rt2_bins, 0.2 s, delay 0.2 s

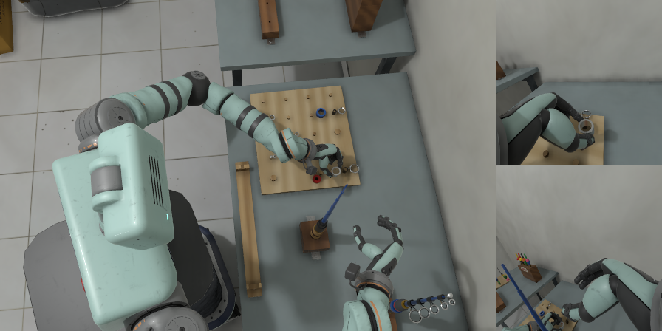R 516 -174 411, 4 87 -50, 100 -5 -1, 38, tips 13 14 104, 18 65 105, 3 65 106. L 607 43 76, 20 -54 -82, -94 -35 0, 12, tips 13 -21 105, 13 -56 106, 6 -37 58. Base. Camera 225 -274 1305, 12 32 -94, 93 -37 0

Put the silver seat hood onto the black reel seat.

0 128 128 128 128 128 128 136 128 128 128 128 128 128 128 128 128 126 127 165 127 128 113 255 128 127 128 128 129 128 128 128 127 128 128 128
